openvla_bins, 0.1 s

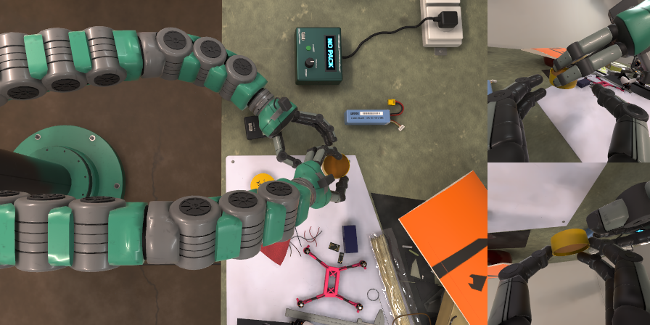R 200 10 847, 61 -30 74, -42 -90 -2, 42, tips 0 -31 146, 12 36 147, -12 20 145. L 156 -21 861, 72 69 -6, -68 69 -24, 72, tips 0 45 145, 12 -47 146, -12 -43 146. Camera 937, 0 -13 -99

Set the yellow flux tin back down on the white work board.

131 130 137 128 126 130 54 128 128 128 128 129 129 128 128 128 120 120 126 128 128 128 145 128 128 128 128 128 128 128 128 128
